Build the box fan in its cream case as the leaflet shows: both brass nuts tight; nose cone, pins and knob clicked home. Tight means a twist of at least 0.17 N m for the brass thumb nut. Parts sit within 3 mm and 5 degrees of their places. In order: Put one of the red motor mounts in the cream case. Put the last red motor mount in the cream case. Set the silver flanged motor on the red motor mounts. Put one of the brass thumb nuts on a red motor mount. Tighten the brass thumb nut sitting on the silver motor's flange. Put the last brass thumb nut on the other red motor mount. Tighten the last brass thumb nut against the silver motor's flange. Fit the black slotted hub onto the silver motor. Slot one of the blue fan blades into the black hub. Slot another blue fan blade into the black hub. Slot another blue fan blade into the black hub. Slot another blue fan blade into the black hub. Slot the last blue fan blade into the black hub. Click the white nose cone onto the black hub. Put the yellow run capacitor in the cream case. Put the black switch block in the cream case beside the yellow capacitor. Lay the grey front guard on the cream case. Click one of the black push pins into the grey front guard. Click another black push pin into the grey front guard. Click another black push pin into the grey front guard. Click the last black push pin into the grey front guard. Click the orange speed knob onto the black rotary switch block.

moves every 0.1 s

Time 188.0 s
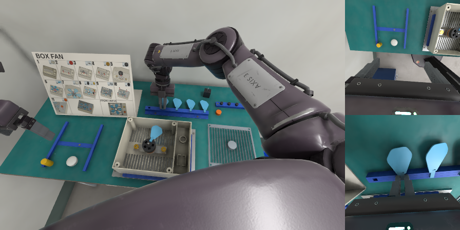C558 R487656359496594467599500490009e531554325 L404590291501600501599500488110e379513221

R502497498
R502487498
R502474498
R501460497500499500500
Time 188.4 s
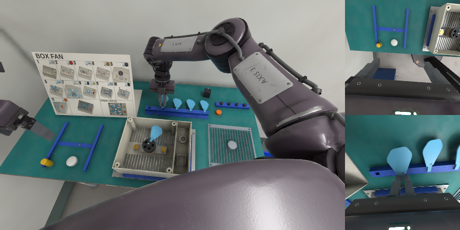C558 R487650359496595468599501490009e533550326 L404590291501600501599499488110e379513221

R501452493500495500500
R499452483500484500500
R496459472500472500500
R494472464501464499500
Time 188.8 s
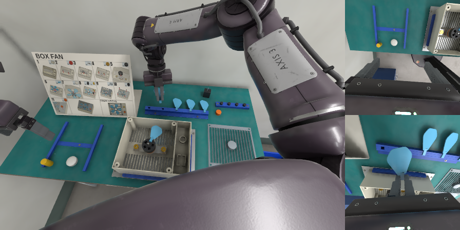C558 R485629350506595469598501521009e535534325 L404590291501600501599500488110e379513221

R493485461502459500500
R492494460501458501500
R492498461501458501500
R491499462501457501500
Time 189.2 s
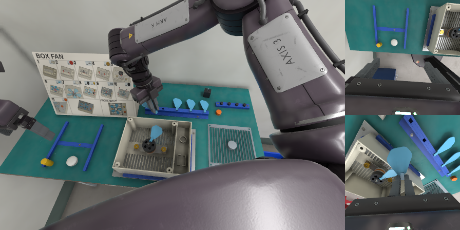C558 R481626333522596481564500577009e529524321 L404590291501600501599500488110e379513222

R491499462501458502500
R490500461501458502500
R490500461500458502500e479483482
R489499462500458502500e479483480
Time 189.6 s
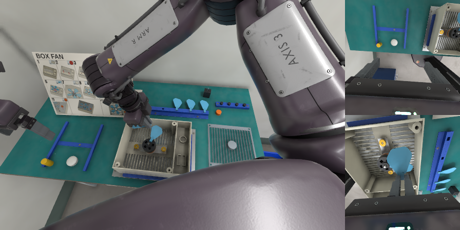C558 R476627317527596499504500600009e521516314 L404590292501600501599500488110e379513222

R489501463500459502500
R490510465499462502500
R491519470499468502500e483512496
R495521483500481501500e489525507
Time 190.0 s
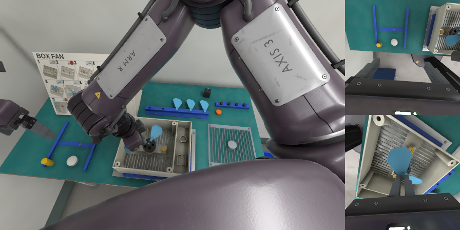C558 R472632303521597512452500588009e513515309 L405590292501600501599500488110e379513223

R499519494500494501500e495525510
R501514499e498519508
R501507500500500500500e500513506
R501502499
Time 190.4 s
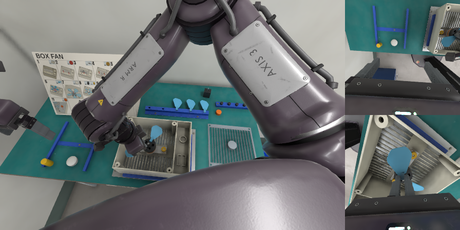C558 R471637302521597512450500587009e512523312 L405590292500600501599500488110e379512222

hold
hold
hold
hold
hold
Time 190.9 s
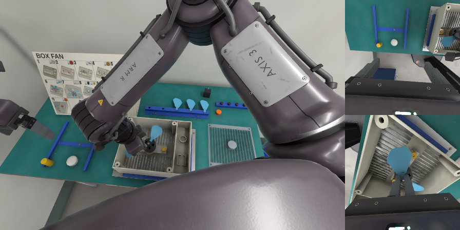C558 R471637302521597512450500587009e512523312 L405590292501600501599500488110e379512222

R501499500
R501500500
R501500500
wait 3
R502500500501501499500
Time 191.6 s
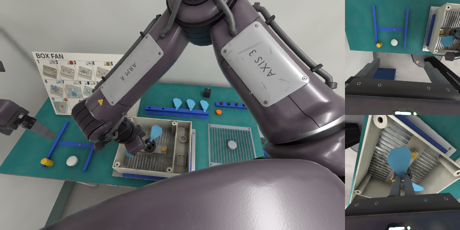C558 R471638303521597512450500587009e512523312 L405590292501600501599500488110e379512222

R502502500
R501504500
R501505500e498508502
R501506499e499509503
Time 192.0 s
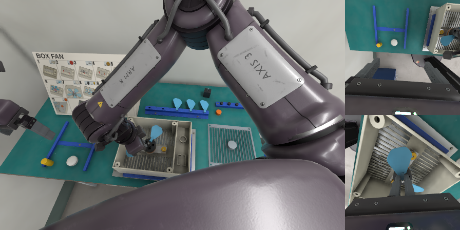C558 R471640303522597513451500587009e511525312 L405590292501600501599500488110e379513222

R502505499e498510502
R502505499e499508502
R501505500e499507502
R501505500e498507501
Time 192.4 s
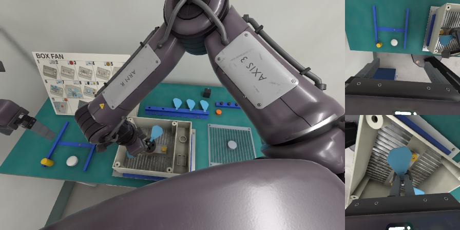C558 R471642303522597513451500587009e511529314 L405590292501600501599500488110e379513222

R501505499e498508501
R501503499
hold
hold
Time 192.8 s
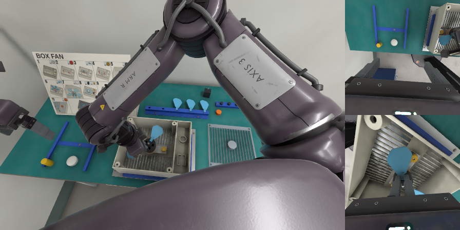C558 R471643303522597513451500587009e511530314 L405590292501600501599500488110e379513222

R502500499500500500510
R502500499500500500506
hold
hold
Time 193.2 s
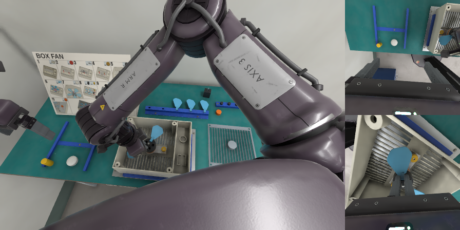C558 R471643303522597513451500587011e511530314 L405590292501600501599500488110e379512222

hold
R501500500
R501496500
R501485500500501500500
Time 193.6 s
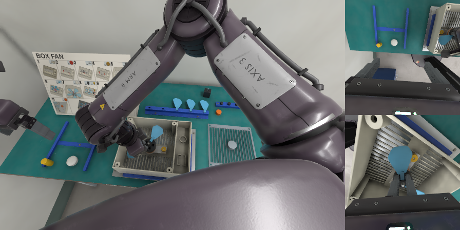C558 R471642303523597513451500587015e511530314 L405590292501600501599500488110e379512222

R504475504500505500500
R512471514500517500500
R519474525501529499500e525487510
R524485532500537499500e527495512
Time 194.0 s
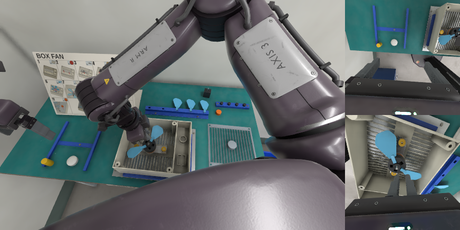C558 R477631311526596505481500598015e519524317 L405590292501600501599500488110e379513222

R526495536500542498503e529505515
R526500536499543498500e524504511
R525500536500542498500e524502509
R524499535500542499500e527509511
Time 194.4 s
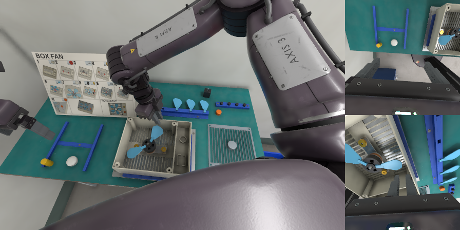C558 R488631327526596487546500589016e532525322 L404590292501600501599499488110e379513222

R525499535499542499504e528513511
R525500536499542499500
R523501537499542499500
R523504537499542499500
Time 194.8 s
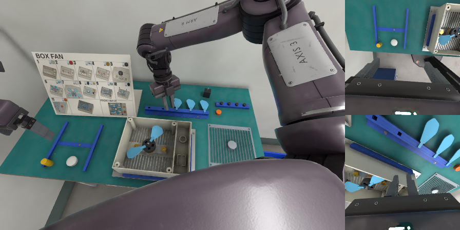C558 R498631344513595471591500542019e544531326 L404590291501600501599500488110e379513222

R521510535499540499500
R518521530499535500500
R515529524499528500500
R510532515500517500500
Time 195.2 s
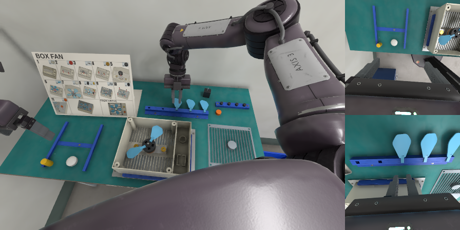C558 R505641356498594466600500494019e552541328 L404590291500600501599500488110e379513221

R504528507501507500500
R501519502501502500500
R501510499
hold
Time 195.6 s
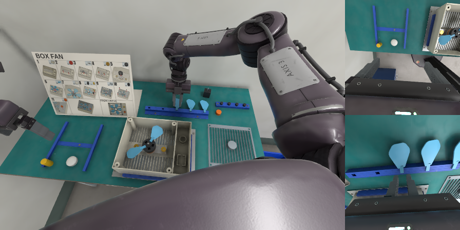C558 R506649358497594467600500490019e551547329 L404590291501600501599500488110e379513221

hold
hold
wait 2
R500499498
hold
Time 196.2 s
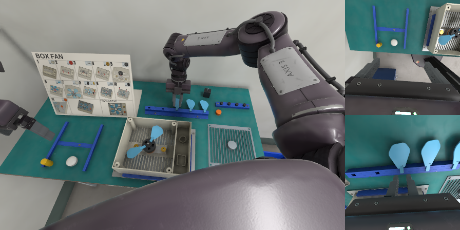C558 R505649358497594467600500490019e551547329 L404590291501600501599500488110e379513221

hold
R500507498500501500500
R500514497
R500515497
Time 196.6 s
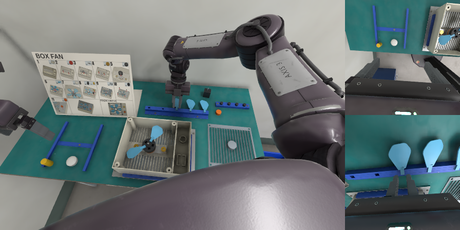C558 R505652357497594467599500490019e550550329 L404590291501600501599500488110e379513221

R501511499
R501506499
R501503498500500500481
R501501499
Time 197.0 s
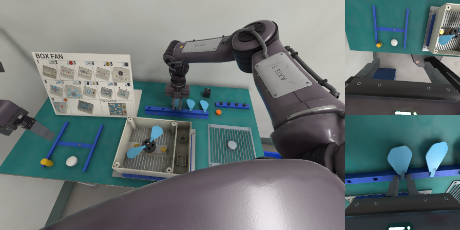C558 R505656357497594467599500490019e549552328 L404590291501600501599500488110e379513221

R501500499
hold
hold
hold
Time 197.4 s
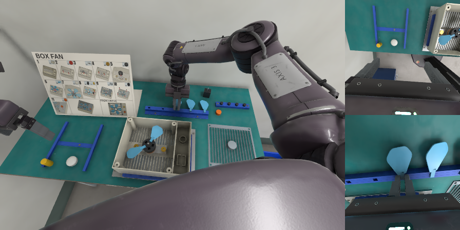C558 R505656357497594467599500490009e549552328 L404590291501600501599500488110e379513221

hold
hold
R501497499
R501487499
R501475498
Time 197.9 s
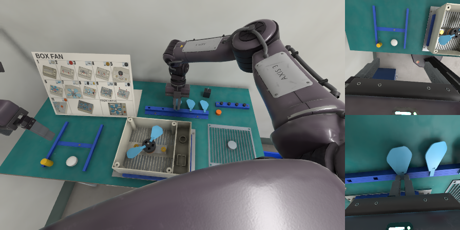C558 R505655357497594467599500490009e550550329 L404590291501600501599500488110e379513221

R500461497500499500500
R499452494500498500500e507470499
R493453486500493500500
R487459477501488500500e496471496
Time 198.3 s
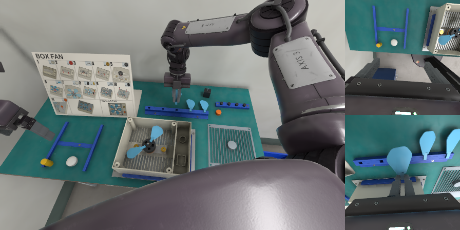C558 R504637355497595468600500492009e554538328 L404590291500600501599500488110e379513221

R480471467501483500500e489472495
R476484460501480500500e483481496
R473493457502478500500e480489497
R472498457502477501500e476493497
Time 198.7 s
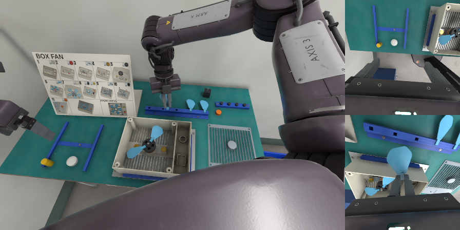C558 R493627338507595471597500524009e549529326 L404591291501600501599500488110e379513222

R473499457502477501500
R473499457502477501500
R473500458502477502500
R473502459501478502500
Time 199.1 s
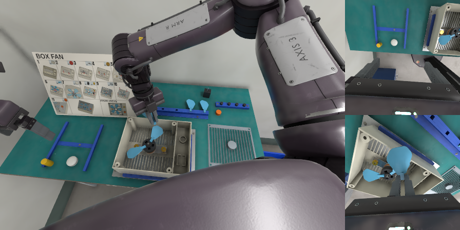C558 R480627320515596478582500557009e537527324 L404591291501600501599500488110e379513222

R477511464501481502500
R483520472501485502500
R491522484501492501500
R498519495
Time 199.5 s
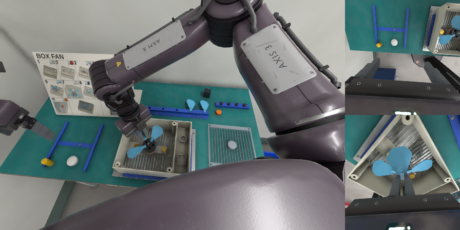C558 R472634308518597484567500574009e526530322 L405591292501600501599500488110e379513222

R501513499
R502506500
R502502500
R501500499
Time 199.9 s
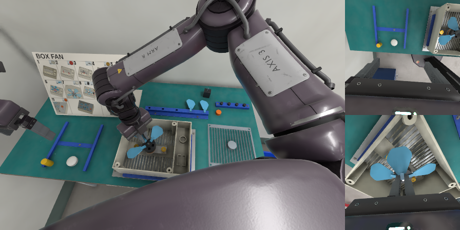C558 R472638308518597484567500574009e524533322 L405591292501600501599500488110e379513222

hold
hold
hold
R502500500499502499500
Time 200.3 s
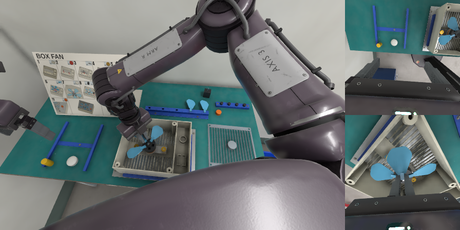C558 R472638308518597484568500574009e524533322 L404591292501600501599500488110e379513222

R502501500499504499500
R502503499
R502505499
R502505499
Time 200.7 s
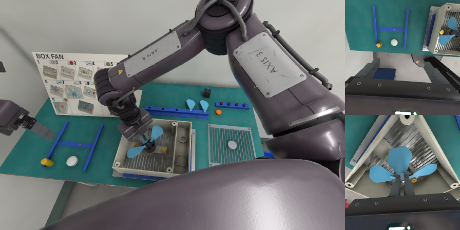C558 R472639308518597482570500571009e524534322 L404591292501600501599500488110e379513222

R501505499
R501505499
R501505500
R501505500500500500500
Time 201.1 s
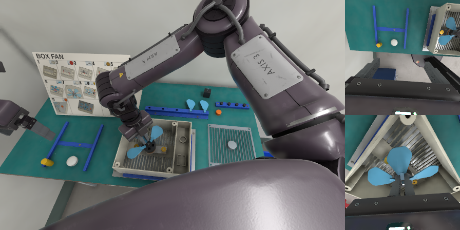C558 R472642308518597482570500571009e524536322 L404591292501600501599500488110e379513222

R501505499
R501503499
hold
hold
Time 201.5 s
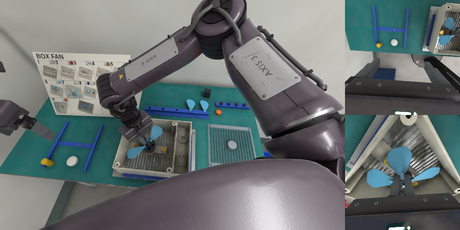C558 R472644308518597482570500571009e523537322 L404591292501600501599500488110e379513222

hold
hold
R502500500
hold
hold
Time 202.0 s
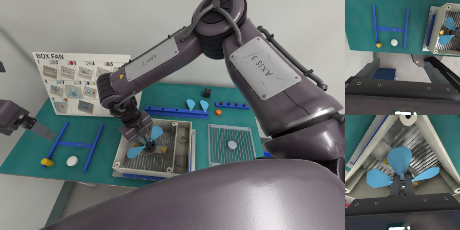C558 R472644308518597482570500571009e523537322 L404591292501600501599500488110e379513222

hold
R501500499500497500500
R501500499500494500510
R501500499500496500506
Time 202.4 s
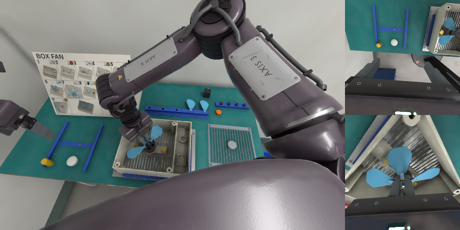C558 R472644308519597483567500574009e522536322 L404591292501600501599500488110e379513222

hold
hold
hold
hold
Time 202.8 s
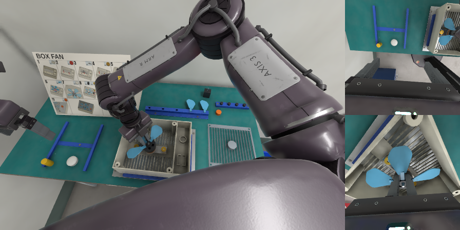C558 R472644308519597483566500575015e522536322 L404591292501600501599500488110e379513222

R501498499
R502488499
R504477501
R512471510500505500500e517481502
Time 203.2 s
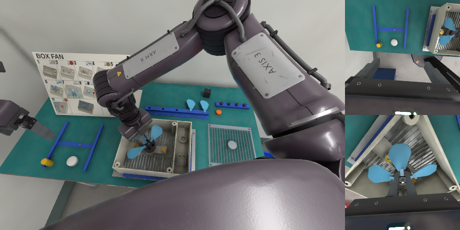C558 R472639308519597483566500575015e524533322 L405591292501600501599499488110e379513222

R523472520499512499500e528482505
R532483527499516499500
R537494532499518499503
R538499534498519499500
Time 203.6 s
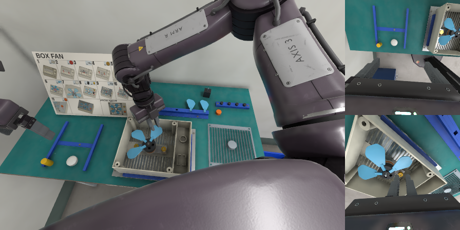C558 R485630320516596478581500558015e540528325 L404590292501600501599500488110e379512222

R537500533498519499500
R538500533499520499500
R538499533499520499500
R538499533499519500500
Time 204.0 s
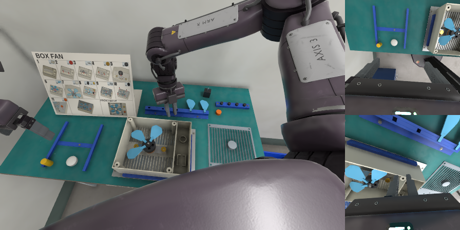C558 R501630335509595471595500531018e556530326 L404590291501600501599499488110e379513222

R537500534499519500500e523503499
R536505533498519499500e516504499
R534510531499517500500
R529520526499514500500
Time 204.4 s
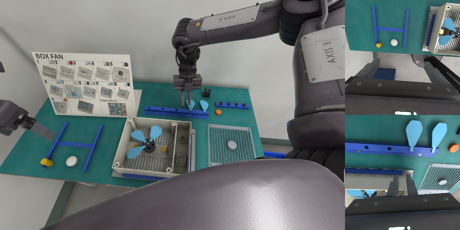C558 R517633349501595467600500503018e566532326 L404590291501600501599500488110e379513222

R522529520499511500503
R513531511500507500500
R506528505501504500500
R503519501e495517502
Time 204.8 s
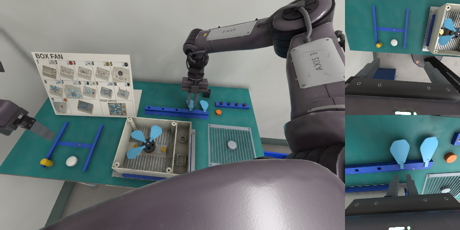C558 R523644355497594467600501491018e566541327 L404590291500600501599500488110e379513221

R501511499e496514501
Re496507500
R501501499
R500499499500500500500
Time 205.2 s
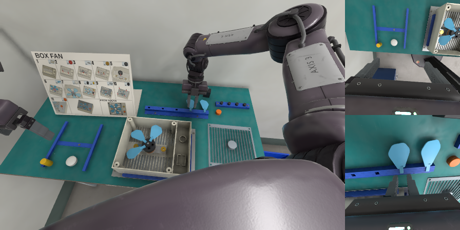C558 R523648356496594467600500490021e566543327 L404590291500600501599500488110e379512221

R500499499
hold
R500501499
R500507498
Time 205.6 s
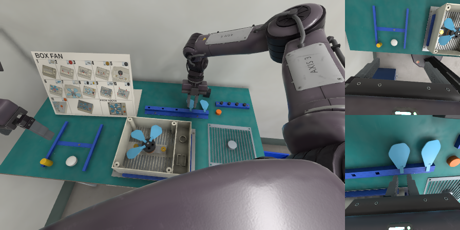C558 R523649356497594467600500490021e565544327 L404590291500600501599500488110e379512221

R499512497500501500500
R499513498
R500511498
R501507499
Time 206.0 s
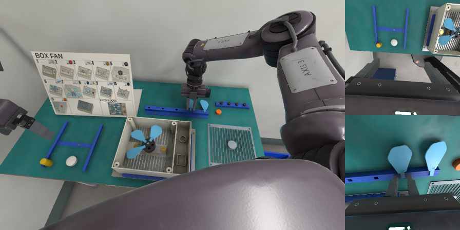C558 R523654355496594466599500490021e564547327 L404590291500600501599500488110e379512221

R501503499501500500479
hold
hold
hold
